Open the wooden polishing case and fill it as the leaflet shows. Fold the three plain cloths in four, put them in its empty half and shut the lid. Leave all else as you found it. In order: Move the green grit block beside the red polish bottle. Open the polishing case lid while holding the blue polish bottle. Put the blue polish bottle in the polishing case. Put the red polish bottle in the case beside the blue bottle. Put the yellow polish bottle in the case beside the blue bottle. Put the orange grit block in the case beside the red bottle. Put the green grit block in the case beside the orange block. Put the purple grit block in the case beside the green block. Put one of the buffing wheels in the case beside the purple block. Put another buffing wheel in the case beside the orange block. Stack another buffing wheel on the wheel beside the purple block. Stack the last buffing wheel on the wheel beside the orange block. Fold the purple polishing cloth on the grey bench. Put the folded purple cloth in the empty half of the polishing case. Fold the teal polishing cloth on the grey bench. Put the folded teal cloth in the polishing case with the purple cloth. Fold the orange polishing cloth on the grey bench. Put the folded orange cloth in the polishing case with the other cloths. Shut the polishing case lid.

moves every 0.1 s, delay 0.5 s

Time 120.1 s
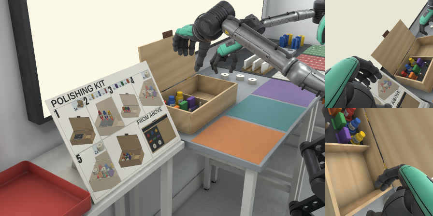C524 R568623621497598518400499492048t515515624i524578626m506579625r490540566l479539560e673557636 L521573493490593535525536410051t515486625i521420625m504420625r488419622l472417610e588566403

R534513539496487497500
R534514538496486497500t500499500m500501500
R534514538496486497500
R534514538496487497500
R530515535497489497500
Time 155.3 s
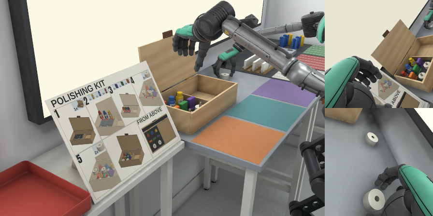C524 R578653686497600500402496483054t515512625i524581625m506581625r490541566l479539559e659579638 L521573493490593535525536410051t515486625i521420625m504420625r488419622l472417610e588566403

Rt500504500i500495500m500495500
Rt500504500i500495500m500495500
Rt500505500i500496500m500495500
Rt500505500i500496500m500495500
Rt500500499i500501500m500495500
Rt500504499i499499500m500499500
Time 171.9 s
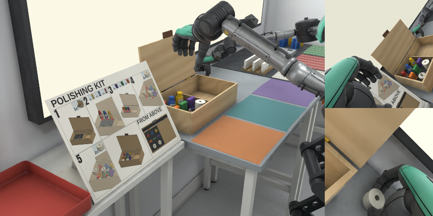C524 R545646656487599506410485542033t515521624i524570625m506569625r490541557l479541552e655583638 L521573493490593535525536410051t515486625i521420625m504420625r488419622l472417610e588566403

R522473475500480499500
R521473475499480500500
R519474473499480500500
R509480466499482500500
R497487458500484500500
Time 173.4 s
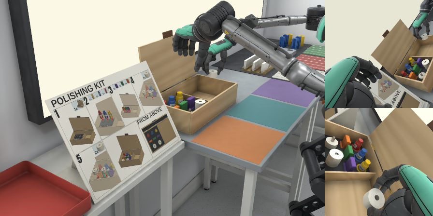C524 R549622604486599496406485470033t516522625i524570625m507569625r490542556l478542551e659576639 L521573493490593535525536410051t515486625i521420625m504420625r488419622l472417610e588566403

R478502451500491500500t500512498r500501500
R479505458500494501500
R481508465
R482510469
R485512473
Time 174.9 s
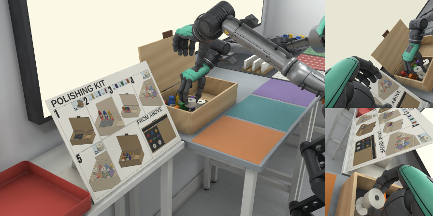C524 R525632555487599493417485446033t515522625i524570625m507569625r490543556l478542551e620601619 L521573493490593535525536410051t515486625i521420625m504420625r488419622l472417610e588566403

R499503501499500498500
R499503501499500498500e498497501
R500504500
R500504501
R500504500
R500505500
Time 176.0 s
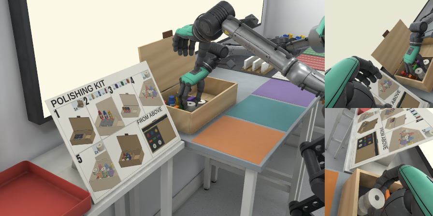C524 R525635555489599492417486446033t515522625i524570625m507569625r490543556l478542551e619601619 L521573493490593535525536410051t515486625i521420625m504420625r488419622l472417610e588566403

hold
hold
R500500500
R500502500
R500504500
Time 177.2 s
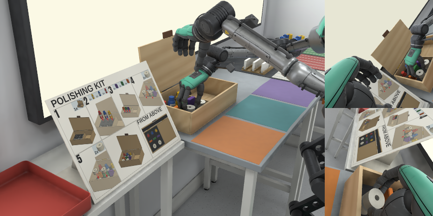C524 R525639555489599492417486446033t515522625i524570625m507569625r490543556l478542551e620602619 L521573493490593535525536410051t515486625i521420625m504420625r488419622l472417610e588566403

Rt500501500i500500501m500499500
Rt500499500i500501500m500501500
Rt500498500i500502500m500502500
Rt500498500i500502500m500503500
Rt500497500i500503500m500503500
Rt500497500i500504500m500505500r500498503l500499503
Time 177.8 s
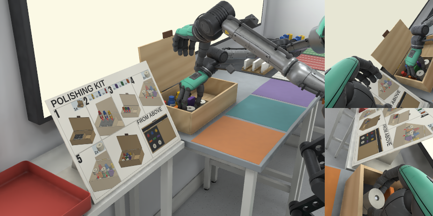C524 R525639555489599492417486446035t515521625i524571626m507570625r490543556l478542551e620603619 L521573493490593535525536410051t515486625i521420625m504420625r488419622l472417610e588566403

Rr500499503
Rr500498506l501498506
Rl500499504
Rl500500503
Rr500500502l500500502
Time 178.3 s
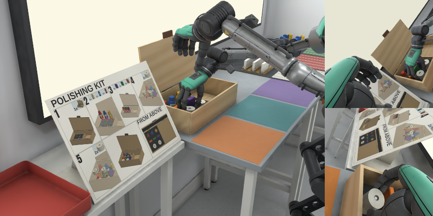C524 R525639555489599492417486446043t515517625i524575626m507575625r490542558l478541552e620603619 L521573493490593535525536410051t515486625i521420625m504420625r488419622l472417610e588566403

Rt500501500r500500502
Rr500500502
Rr500500502l501500501
hold
Lt500503500i500496501m500498500r500501500
Rr500499501l500499501 Lt500511501i501490502m500492501r500515495l501505500
Lt500520500i502481501m501483501r501534477l504526492
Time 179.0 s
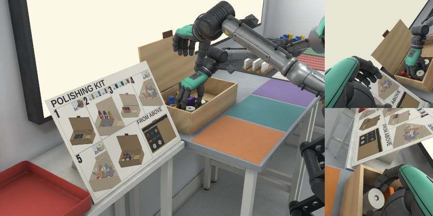C524 R525639555489599492417486446045t515517625i524576626m507577625r490541565l478540558e620603619 L521573493490593535525536410051t515486625i521420625m504420625r488419622l472417610e588566403

Lt500521499i502482499m502478500r502537458l507542473
Lt500516498i502487498m502482499r503524454l505536456
Li501493498r502509470l503518461
Ll501503476
Lr500500497
Lt500499501i500501501m500501500r500500495l500499496
R501497500 L503504500499499500500r500499496l500500498
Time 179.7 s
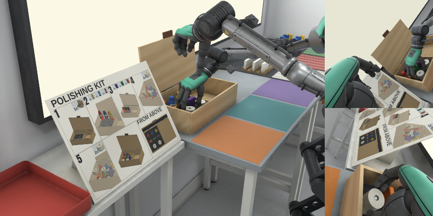C524 R525639555489599492417486446044t515517625i524576626m507577625r490540566l478539560e620603619 L521573493490593535525536410096t515509624i523398626m506398626r490459582l478459585e588566403

R501494500 L506509500498498499500t500495501i500501500r500500497l500500499
R501488500 L510516500497497499500t500498501i500503501m500501500
R501484500 L513520500496496498500t500491502i500508501m500506500r500500498l500500499
R502478501 L515524500495496498500t500496501i500506501m500504500r499500500l500499500
R504474502500500499500 L515524500495495498500t500496500i500504500m500505500
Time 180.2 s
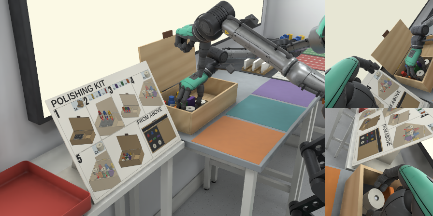C524 R525639555489599492417486446044t515517625i524576626m507577625r490540566l478539560e620603619 L521573493490593534526536410096t515512623i523396625m506395625r490460567l479461560e588566403

R509473502 L515525500494495498500i500503500m500505500r500500501
R515475502501500498500t500501500i500499500m500499500 L514525500495495498500t500497500m500506500
R525482500502499497500 L515525500495495497500t500493500i500503500m500505500l500501500
R533487498503499496500t500502499i500498499 L515524501495495497500t500493499i500503500m500505500e507499495
R539493497504499495500t500504499i499497499m500499500 L515524501495495498500t500493499m500505500
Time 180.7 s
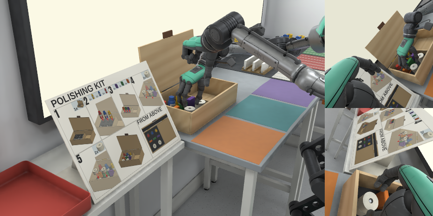C524 R525631556489599492417486446044t515517625i524576626m507577625r490540566l478539560e619600620 L527584493491596527533528410088t515505625i523403626m506400625r490460566l479461560e593567399

R541494497504499495500t499501500i500498500 L515524500495496498500t500497499i500504499m500506500
R541496496504499495500t500501500 L515525500495496498500t500497500i500509500m500505500
R540497495503499496500t500505499i500498500m500497499r500500498l501500499 L515525501494495498500t500495500i500509500m500505500
R537502495502499497500t500502500i500499500m500497500r500501500l501500500e517492511 L515523504495495498500i500505500m500505500
R535507496501499498500t500503500i500498500m500498500 L515522508496496498500t500496500i500504500m500505500
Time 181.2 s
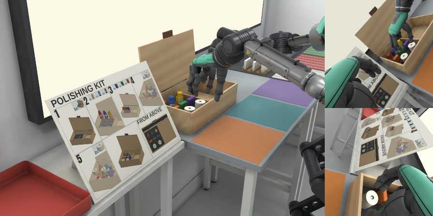C524 R539622556494600496417493445041t516519624i524574625m507576625r490540566l478539560e624596625 L534596492493598517542519411073t515496625i523408626m506408625r490460566l478461560e597568396

R529508496t500498501m500500501r500500501l500500501 L516521511497497498500t500496500i500504500m500505500
R522507497t500499500m500499500 L516521513497497498500t500496500i500505500m500505500
R512504498m500499500 L516520514497497498500t500496500i500505500m500505500
Ri500501500 L516520514497497498500t500496500i500505500m500505500
L516520514497497498500t500496500i500505500m500505500
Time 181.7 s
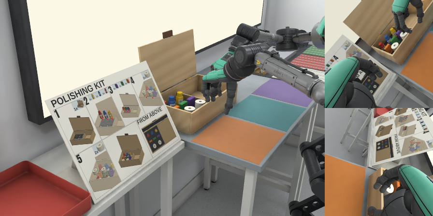C524 R558622554499600500417499444035t515522624i524572625m507573625r490540566l479539559e632592630 L542608493495599509549510413059t515490624i523417626m506416625r490460566l478461560e598569395

L516519514497497498500t500496500i500505500m500505500
L514516512497497498500t500496500m500505500
L511513509t500496500
L506507505t500499500i500501500m500501500
Lt501494499i500504499m500503499r500500498l501499499
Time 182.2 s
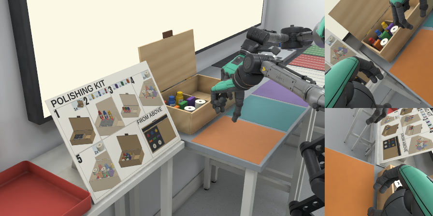C524 R564624553500600500417500444036t515521624i524572625m506572625r490540566l479539560e636592632 L551620500498600503554503416044t515484624i523426626m506424625r490460566l478461560e594572398

Lt501500500i501500500m501500500r500500499l501500500
L500500500t500498500r499500500
R501500500 Li500498500r500500501
B500499500
B498496498
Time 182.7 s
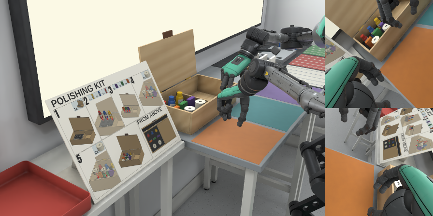C524 R564624553500600500418500443036t515521624i524572625m506572625r490540566l479539560e636592632 L555624504500600500556501417036t515480624i523429625m506428625r490460566l478461560e591573401

B495492494
B491486490
B487480487
L502499501499499500500 B484475484
B481471481
L501499501 B478467478
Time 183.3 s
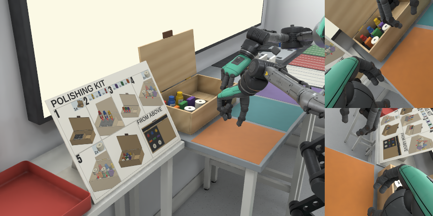C524 R565624554500600500417500444036t515521624i524572625m506572625r490540566l479539560e638592633 L555624505500600501555501417035t515478624i523428625m507428625r490460566l479461560e591574403

B475462475
B473459473
B472456471
B470454469
B468452468
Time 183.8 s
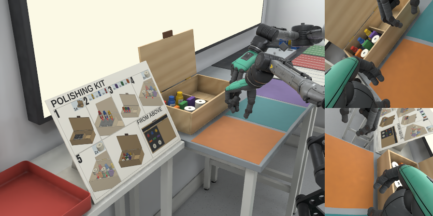C524 R580624573500600500414500450036t515521624i524572625m506572625r490540566l479539560e656592645 L567624524500600500550500414035t515478624i523428625m507428625r490460566l479461560e595573418

B467451467
B467450467
B467450467
B467451467
B468452468
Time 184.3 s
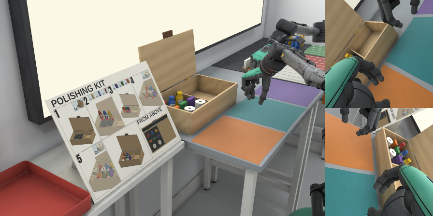C524 R604624597500600500409500458036t515521624i524572625m506572625r490540566l479539560e688592663 L586624550500600500542500409035t515478624i523428625m507428625r490460566l479461560e605573443

B470454469
B471456471
B473459472
B475462475
B478465477
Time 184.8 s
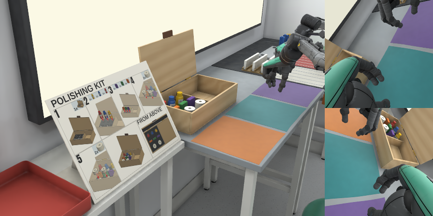C524 R636624624500600500405500469036t515521624i524572625m506572625r490540566l479539560e727592680 L613624579500600500532500405035t515478624i523428625m507428625r490460566l479461560e619573471

B480469480
B484474483
B487480487
B490485490
B493490493
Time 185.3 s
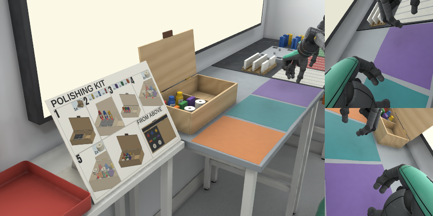C524 R664624643500600500403500478036t515521624i524572625m506572625r490540566l479539560e760592690 L637624600500600500523500403035t515478624i523428625m507428625r490460566l479461560e633573492

hold
hold
hold
hold
hold
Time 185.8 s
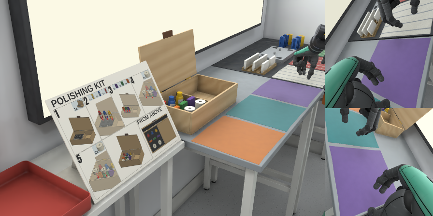C524 R678624651500600500402500482036t515521624i524572625m506572625r490540566l479539560e776592693 L650624610500600500518500402035t515478624i523428625m507428625r490460566l479461560e640573501

hold
hold
hold
hold
R500505499 L500505499
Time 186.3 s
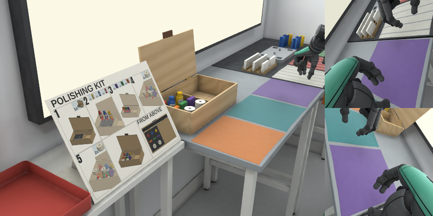C524 R678624651500600500402500482036t515521624i524572625m506572625r490540566l479539560e776592693 L649624609500600500518500402035t515478624i523428625m507428625r490460566l479461560e640573501

R501511498i500499500 L501511499
R501519497 L502519498
R501524496500500501500 L502524498501501500500
R501527495 L502527497
R502527495500501501500 L502527497m500501500
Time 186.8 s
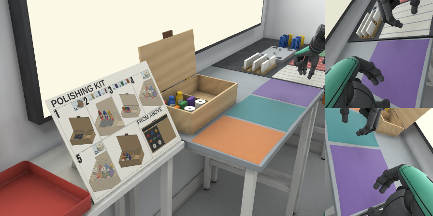C524 R678625651500600500402500482036t515521624i524572625m506572625r490540566l479539560e776592693 L649625609500600500518500402035t515478624i523428625m507428625r490460566l479461560e640574501

R501526496t500501500 L502527498
R501526496 L502526498501500500500
R501523498 L501523498
R501520499 L501519498
R500517500 L501517500
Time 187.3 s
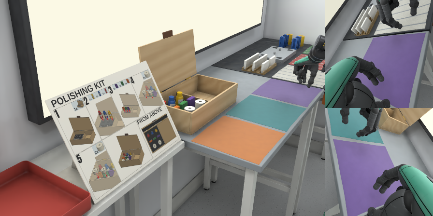C524 R679637648499600500402499483035t515521624i524571625m506572625r490540566l479539560e778596692 L650638608500600501517501402035t515478624i523428625m507428625r490460566l479461560e641578500

R500515500 L500515500
R500512500 L499512500
R500509500 L500509500
hold
hold
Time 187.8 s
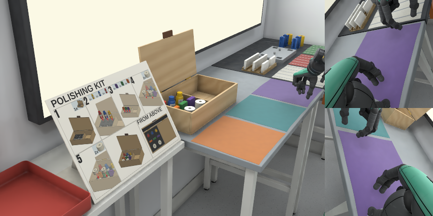C524 R679647647499600500401499483034t515522624i524571625m506572625r490540566l479539560e779600690 L651647608500600501517501402034t515478624i523428625m507429625r490460566l479461560e642582500

hold
R500501500 L500501500
R500502500 L500502500
R500504500 L500503500
R500504500 L500504500
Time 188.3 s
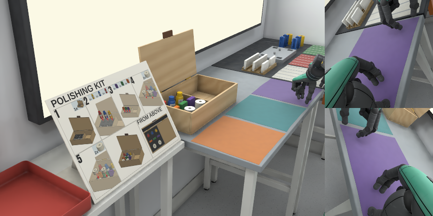C524 R679651647499600500401499483034t515522624i524571625m506572625r490540566l479539560e780601689 L651651608500600502517502402034t515478624i523428625m507429625r490460566l479461560e642583501

R500505499 L500505500
R500504500 L501505500
R500504500 L501504500e499498501
R501503500 L500503500
hold
hold
